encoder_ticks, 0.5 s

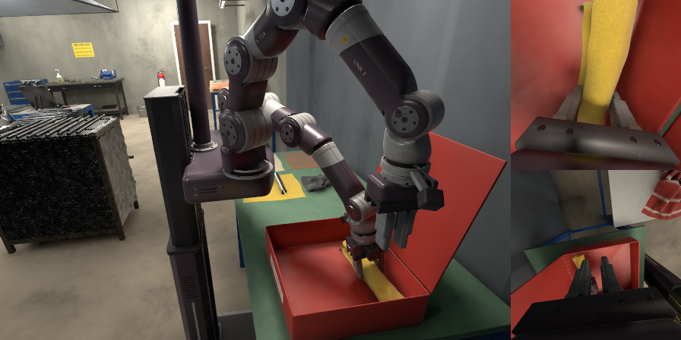R joints 53 10 31 95 0 44 -143, 283 -489 304, 0 1 -100, -100 0 0, 22. L joints -59 92 0 40 -16 43 -18, 386 -276 25, 22 1 -98, 98 1 22, 50. Torso joints 874. Base. Camera 3 -874 631, 10 91 -40, 99 -13 -4
2656,2163,2404,3125,2051,2551,416,22,1374,3097,2050,2501,1862,2533,1838,50,874,0,0,2048

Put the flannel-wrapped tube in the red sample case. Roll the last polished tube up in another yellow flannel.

2656,2163,2404,3126,2051,2550,415,22,1371,3053,2068,2542,1857,2519,1847,50,874,0,0,2048
